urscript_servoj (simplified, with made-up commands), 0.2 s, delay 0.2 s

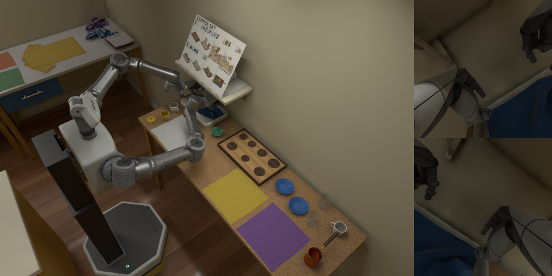R joints 73 16 -70 69 11 -64 83, 849 68 90, 44 4 -90, 90 0 44, 19, tips 15 26 134, 17 75 136, 7 47 80, -11 43 71. L joints 94 55 -105 81 -155 30 -79, 846 240 88, 49 -9 -87, -87 3 -49, 17, tips 15 -27 135, 17 -74 136, 7 -47 80, -11 -44 71. Torso joints 651. Base. Camera -70 -1057 1360, 40 54 -74, 79 -61 -1
right: servoj([1.2689, 0.2878, -1.2266, 1.2031, 0.2002, -1.1144, 1.4511])
right: rq_move(209)
right: set_thumb([0.015, 0.026, 0.134])
right: set_index([0.017, 0.075, 0.136])
right: set_middle([0.007, 0.047, 0.080])
right: set_ring([-0.011, 0.043, 0.071])
left: servoj([1.6345, 0.9665, -1.8341, 1.4194, -2.7133, 0.5150, -1.3812])
left: rq_move(214)
left: set_thumb([0.015, -0.027, 0.135])
left: set_index([0.017, -0.074, 0.136])
left: set_middle([0.007, -0.047, 0.080])
left: set_ring([-0.011, -0.044, 0.071])
set_torso([0.651])
set_base([0.000, 0.000, 0.0000])

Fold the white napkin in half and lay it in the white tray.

right: servoj([1.2167, 0.3620, -1.1922, 1.4659, 0.1977, -1.2972, 1.4600])
right: rq_move(164)
right: set_thumb([0.013, 0.014, 0.134])
right: set_index([0.016, 0.088, 0.136])
left: servoj([1.6936, 1.0489, -1.8539, 1.6230, -2.6538, 0.6203, -1.4006])
left: rq_move(164)
left: set_thumb([0.013, -0.014, 0.134])
left: set_index([0.017, -0.087, 0.135])
